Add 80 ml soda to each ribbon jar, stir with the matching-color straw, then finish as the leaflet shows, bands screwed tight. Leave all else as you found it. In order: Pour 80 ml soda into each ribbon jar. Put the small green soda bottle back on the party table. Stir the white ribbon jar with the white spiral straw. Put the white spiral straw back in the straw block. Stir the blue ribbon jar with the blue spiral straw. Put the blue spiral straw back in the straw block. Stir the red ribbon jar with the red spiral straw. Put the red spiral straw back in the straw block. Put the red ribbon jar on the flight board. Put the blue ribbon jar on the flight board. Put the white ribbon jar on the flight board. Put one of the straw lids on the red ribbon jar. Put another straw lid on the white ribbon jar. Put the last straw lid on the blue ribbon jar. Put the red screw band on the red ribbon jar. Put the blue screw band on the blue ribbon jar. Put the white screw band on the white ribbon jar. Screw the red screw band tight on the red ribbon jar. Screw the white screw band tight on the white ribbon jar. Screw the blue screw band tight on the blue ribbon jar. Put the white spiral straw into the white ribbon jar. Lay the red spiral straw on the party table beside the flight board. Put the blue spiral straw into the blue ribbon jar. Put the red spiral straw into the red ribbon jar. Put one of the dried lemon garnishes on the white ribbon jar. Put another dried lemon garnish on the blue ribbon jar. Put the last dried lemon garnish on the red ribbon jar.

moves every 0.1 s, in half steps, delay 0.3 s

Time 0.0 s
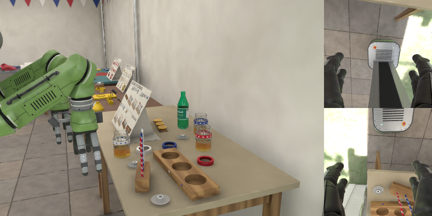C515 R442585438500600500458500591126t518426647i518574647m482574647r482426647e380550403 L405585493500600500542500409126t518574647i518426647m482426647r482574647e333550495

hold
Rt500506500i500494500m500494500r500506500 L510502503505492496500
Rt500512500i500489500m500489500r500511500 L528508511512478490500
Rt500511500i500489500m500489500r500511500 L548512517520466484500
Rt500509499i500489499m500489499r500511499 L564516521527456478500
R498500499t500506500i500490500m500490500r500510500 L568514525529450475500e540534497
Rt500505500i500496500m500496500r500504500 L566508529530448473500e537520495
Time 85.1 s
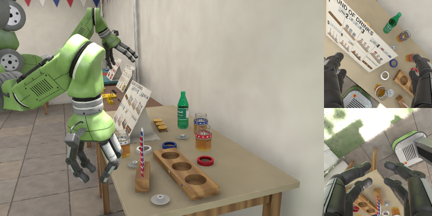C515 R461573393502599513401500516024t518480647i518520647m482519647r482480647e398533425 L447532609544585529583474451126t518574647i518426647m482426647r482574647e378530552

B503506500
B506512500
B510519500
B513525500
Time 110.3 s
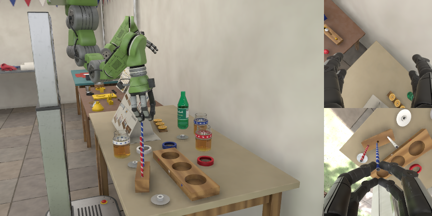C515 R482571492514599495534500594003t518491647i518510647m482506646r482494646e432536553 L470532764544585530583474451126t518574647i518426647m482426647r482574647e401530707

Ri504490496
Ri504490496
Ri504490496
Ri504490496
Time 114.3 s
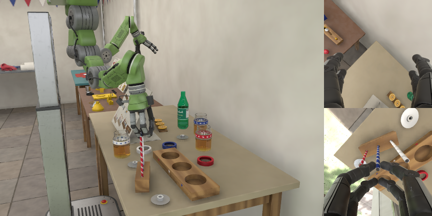C515 R481585491514599495534500594007t518489647i518512647m482508646r482492646e430543556 L470532764544585530583474451126t518574647i518426647m482426647r482574647e401530707

hold
Rm500503500r500497500
hold
hold
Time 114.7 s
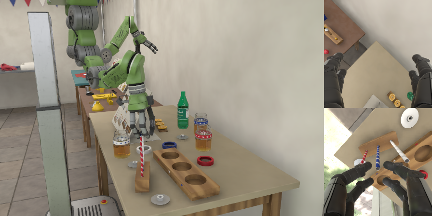C515 R481585491514599495534500594023t518481647i518519647m482518647r482482647e430543556 L470532764544585530583474451126t518574647i518426647m482426647r482574647e401530707

hold
R497494501
R498480499500502500500
R498464495500508500500
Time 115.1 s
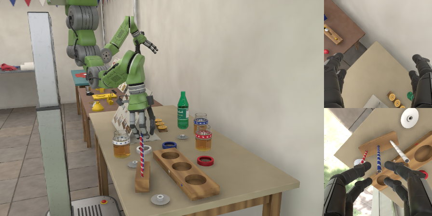C515 R481585491514599495534500594024t518480647i518520647m482520647r482480647e430543556 L470532764544585530583474451126t518574647i518426647m482426647r482574647e401530707

R497464476500528500500
R498474458500548500500
R498484449502556501500
R500490450502554501500
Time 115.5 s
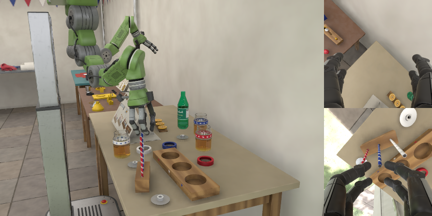C515 R481580490514599494539500592024t518480647i518520647m482520647r482480647e430541555 L470532765544585530583474452126t518574647i518426647m482426647r482574647e401530707

R497492462500542500500
R498494478500526500500
R498494492
R496496500498502499500
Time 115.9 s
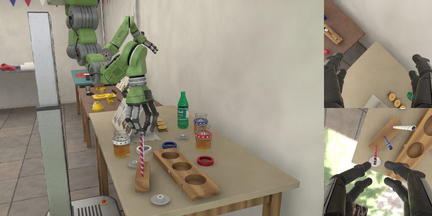C515 R481577479510599490571500570024t518480647i518520647m482520647r482480647e434538548 L470532764544585530583474451126t518574647i518426647m482426647r482574647e401530707

R496498503
hold
hold
R497498501
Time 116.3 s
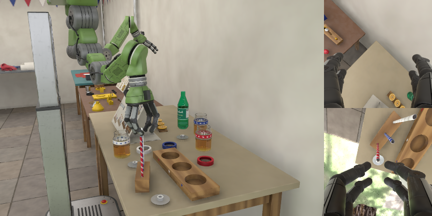C515 R481577477509599489577500564024t518480647i518520647m482520647r482480647e435537546 L470532764544585530583474451126t518574647i518426647m482426647r482574647e401530707

hold
R497506501
R496516503
R496526503
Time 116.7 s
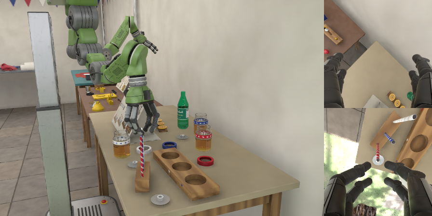C515 R481577477509599489577500564024t518480647i518520647m482520647r482480647e435537546 L470532764544585530583474451126t518574647i518426647m482426647r482574647e401530707

R497534501
R499530502
R499518502
R497508501
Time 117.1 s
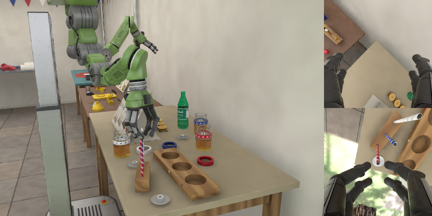C515 R481582477509599489577500564024t518480647i518520647m482520647r482480647e434538547 L470532764544585530583474452126t518574647i518426647m482426647r482574647e401530707

hold
hold
hold
hold
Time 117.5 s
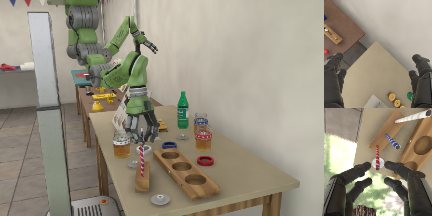C515 R481586477509599489577500564024t518480647i518520647m482520647r482480647e434540547 L470532764544585530583474451126t518574647i518426647m482426647r482574647e401530707

Rt500505500i500495500m500496500r500504500
Rt500506500i500494500m500495500r500505500
Ri500494500m500495500r500505500
Rt500506500i500494500m500495500r500506500
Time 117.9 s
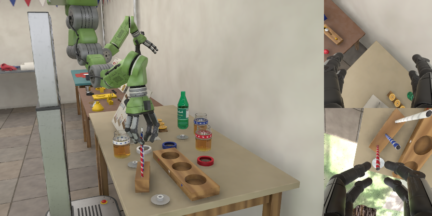C515 R481586477509599489577500564024t518480647i518520647m482520647r482480647e434540547 L470532764544585530583474452126t518574647i518426647m482426647r482574647e401530707

Rt500506500i500494500m500495500r500505500
Rt500506500i500494500m500495500r500506500
Rt500506500i500494500m500495500r500506500
Rt500501500i500498499m500494500r500506500
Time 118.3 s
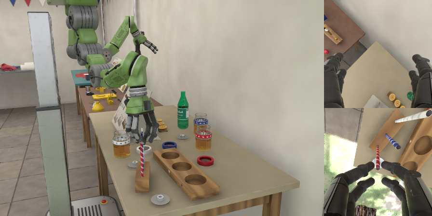C515 R481586477509599489577500564010t518487647i518513647m482514647r482486647e434540547 L470532764544585530583474451126t518574647i518426647m482426647r482574647e401530707

Rm500494500r500506500
Rt500504498i500493497m500497498r500503498
Rt500509496i500489496m500494496r500507496
Ri500488496m500493496r500508496
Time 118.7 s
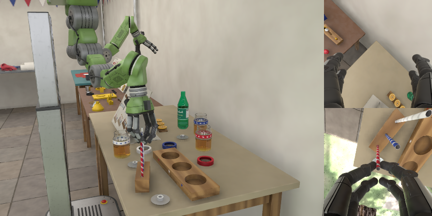C515 R481586477509599489577500564004t518491648i518511648m482508647r482493647e434540547 L470532764544585530583474451126t518574647i518426647m482426647r482574647e401530707

Rr500507497
hold
hold
R497476501
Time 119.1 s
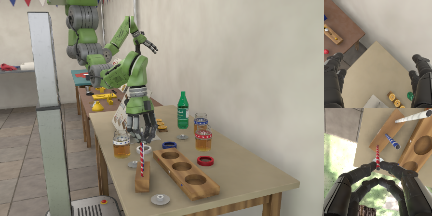C515 R481586477509599489577500564002t518492647i518510647m482507646r482494646e434540547 L470532764544585530583474451126t518574647i518426647m482426647r482574647e401530707

R497450501
R498426504
R499418506
R512424520
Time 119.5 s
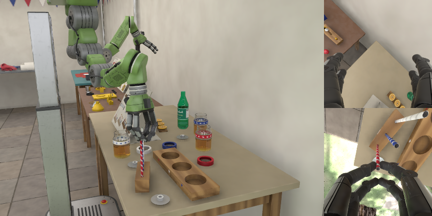C515 R481582477509599489577500564002t518492647i518510648m482507646r482495646e434540547 L470532764544585530583474451126t518574647i518426647m482426647r482574647e401530707

R528440537502496501500
R547462561502494501500
R558478579502494501500
R562486588500492500500
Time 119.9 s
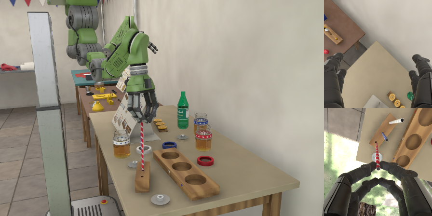C515 R483566480509599489576500565002t518492647i518510648m482507646r482495646e436534546 L470532764544585530583474452126t518574647i518426647m482426647r482574647e401530707

R564486589500492500500
R563484586500492500500
R563484586503492499500
R563486586503492499500
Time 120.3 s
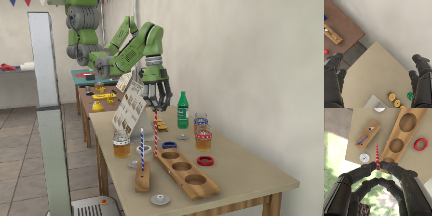C515 R496562497510599489573500569002t518492647i518510648m482507646r482495646e440532553 L470532764544585530584474452126t518574647i518426647m482426647r482574647e401530707

R563486586501494498500
R565486587501494498500
R563486586500492500500
R563486586502492501500
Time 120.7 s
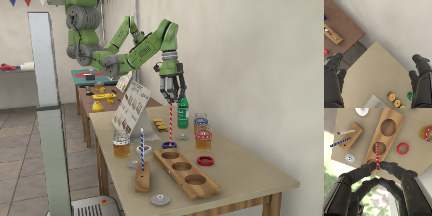C515 R510559516510599490569500573002t518492647i518510648m482507646r482495646e446531560 L470532764544585530583474452126t518574647i518426647m482426647r482574647e401530707

R563484586503492499500
R563484586501492498500
R563484586501492498500
R563484586501492498500
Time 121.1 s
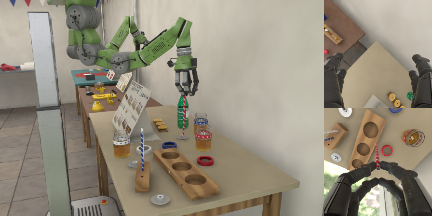C515 R525556534510599491565500576002t518492647i518510648m482507646r482495646e454529567 L470532765544585530583474452126t518574647i518426647m482426647r482574647e401530707

R561486585501492498500
R553486574501494498500
R542488561501496498500
R527492542501496498500
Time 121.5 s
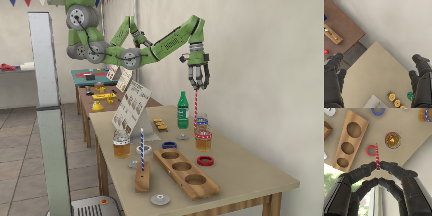C515 R540553553510599492560500580002t518492647i518510648m482507646r482495646e464525574 L470532765544585530583474452126t518574647i518426647m482426647r482574647e401530707

R516494525
R504494509
R499496502
hold
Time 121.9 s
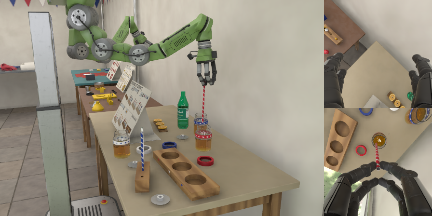C515 R549552565511599492558500582002t518492647i518510648m482507646r482495646e472521579 L470532765544585530583474452126t518574647i518426647m482426647r482574647e400530707

hold
R497520501
R498546504
R498570504
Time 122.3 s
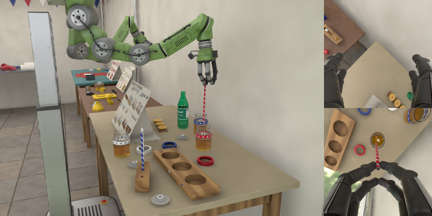C515 R549551566511599493558500582002t518492647i518510648m482507646r482495646e472521580 L470532765544585530583474452126t518574647i518426647m482426647r482574647e400530707

R498584504499500497500
R498592504
R498590504
R498570504
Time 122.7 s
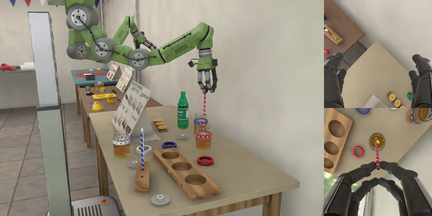C515 R550563566511599493558500582002t518492647i518510648m482507646r482495646e471526580 L470532765544585530583474452126t518574647i518426647m482426647r482574647e401530707

R497548505
R496524516
R491506525
R475498509
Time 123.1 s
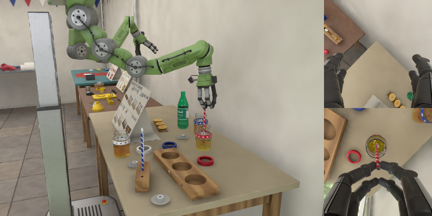C515 R550581567511599492558500582002t518492647i518510648m482507646r482495646e468534581 L470532765544585530583474451126t518574647i518426647m482426647r482574647e400530707

R463498485
R481498463
R511498454
R538498471
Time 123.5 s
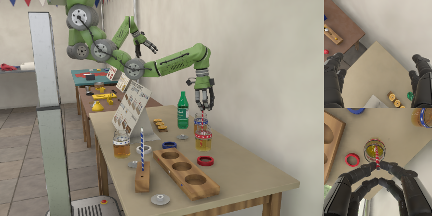C515 R547583569512599492558499582002t518492647i518510648m482507646r482495646e465537583 L470532765544585530583474452126t518574647i518426647m482426647r482574647e400530707

R551500498
R539498530
R514496550
R480496550
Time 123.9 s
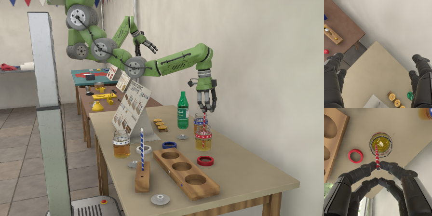C515 R551583562512599492558499582002t518492647i518510648m482507646r482495646e467535579 L470532764544585530583474452126t518574647i518426647m482426647r482574647e401530707

R455496533
R445498500
R455498469
R483500450
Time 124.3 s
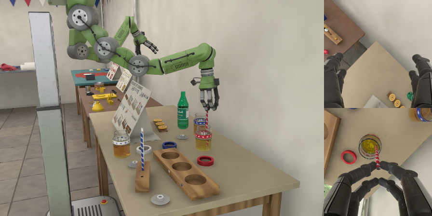C515 R552583571512599492558500582002t518492647i518510648m482507646r482495646e469534583 L470532765544585530583474452126t518574647i518426647m482426647r482574647e400530707

R513502450
R540500472
R550498500
R536496531500500500500
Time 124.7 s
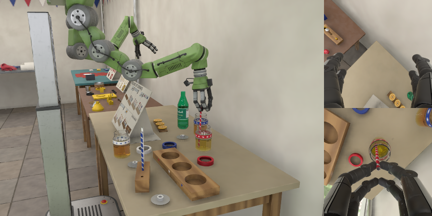C515 R546582565513599492558499582002t518492647i518510648m482507646r482495646e463539581 L469532765544585530583474452126t518574647i518426647m482426647r482574647e400530707

R512496550
R479496548
R454494530
R448498499
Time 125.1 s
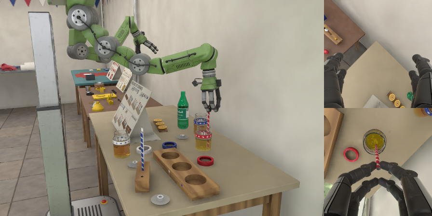C515 R555583566511599493558500582002t518492647i518510648m482507646r482495646e471532580 L470532764544585530583474451126t518574647i518426647m482426647r482574647e401530707

R456500472
R483500452
R513500450
R540498472
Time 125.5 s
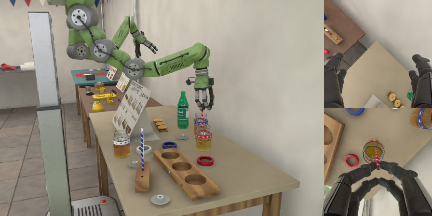C515 R546582570512599492558499582002t518492647i518510648m482507646r482495646e465538583 L470532765544585530583474452126t518574647i518426647m482426647r482574647e400530707

R550500500
R537496529
R512496550
R481496549
